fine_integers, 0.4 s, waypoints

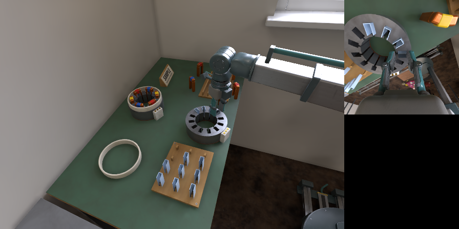R 746 -133 76, 0 0 -100, -57 -82 0, 32. Base. Camera 664 434 620, 33 -63 -70, -92 -38 -9
74604,-13278,7644,29970,-9328,-51,3156,0,0,0

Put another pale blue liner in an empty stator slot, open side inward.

76130,-6270,10502,30630,-6861,-36,3154,-1,9,0
